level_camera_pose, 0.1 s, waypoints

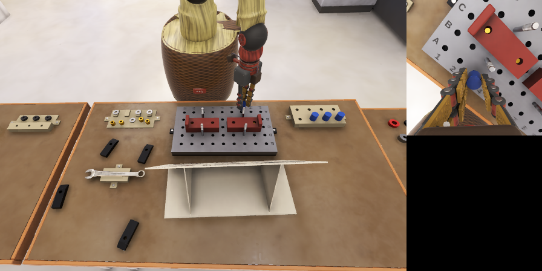R 135 623 608, 0 100 0, -72 0 -69, 24. Base. Camera 709, -3 81 59, 100 4 0
R534656402500600500428500431024 B500500500

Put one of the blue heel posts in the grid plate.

R534659402500600500428500431019 B500499500
